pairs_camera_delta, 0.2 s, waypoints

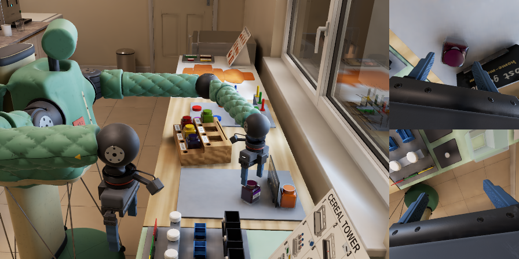R -158 218 861, -2 90 43, -17 42 -89, 110. L 208 175 1405, -2 90 43, 74 -28 62, 76. Base. Camera 860, 2 -90 -43

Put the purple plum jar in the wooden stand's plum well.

R: position x=+0 y=+0 z=+0 rotation rx=-0.1 ry=+0.0 rz=+0.0 | L: position x=-1 y=+24 z=+11 rotation rx=+0.1 ry=-0.3 rz=-0.1 | base forward=+0 left=+0 turn_left=+0.0
